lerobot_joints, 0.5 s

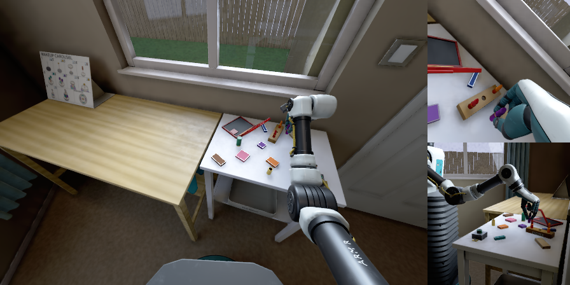R joints 57 10 70 7 -82 0, 695 -319 88, 1 0 -100, 100 -7 1, 0, tips 9 38 123, 17 57 124, 7 45 63, -10 43 56, -22 42 51. Torso joints 229. Base. Camera 148 1 564, 69 4 -73, 4 -100 -1
{"j1.pos": 57.0, "j2.pos": 10.2, "j3.pos": 70.4, "j4.pos": 7.4, "j5.pos": -81.9, "j6.pos": 0.2, "grip.pos": 0, "thumb_x.pos": 9.1, "thumb_y.pos": 37.6, "thumb_z.pos": 122.9, "index_x.pos": 16.6, "index_y.pos": 56.9, "index_z.pos": 124.3, "middle_x.pos": 6.7, "middle_y.pos": 44.8, "middle_z.pos": 62.9, "ring_x.pos": -10.3, "ring_y.pos": 43.1, "ring_z.pos": 56.3, "little_x.pos": -21.9, "little_y.pos": 41.9, "little_z.pos": 50.9, "t1.pos": 229.3, "forward.pos": 0.0, "left.pos": 0.0, "turn_left.pos": 0.0}

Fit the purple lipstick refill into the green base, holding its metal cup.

{"j1.pos": 38.1, "j2.pos": 22.4, "j3.pos": 101.9, "j4.pos": 16.6, "j5.pos": -94.9, "j6.pos": 12.1, "grip.pos": 0, "thumb_x.pos": 24.4, "thumb_y.pos": 72.1, "thumb_z.pos": 104.2, "index_x.pos": 23.4, "index_y.pos": 24.9, "index_z.pos": 106.3, "middle_x.pos": 6.7, "middle_y.pos": 44.8, "middle_z.pos": 62.7, "ring_x.pos": -10.4, "ring_y.pos": 43.3, "ring_z.pos": 56.1, "little_x.pos": -21.5, "little_y.pos": 42.1, "little_z.pos": 50.6, "t1.pos": 229.4, "forward.pos": 0.1, "left.pos": -0.2, "turn_left.pos": 0.0}
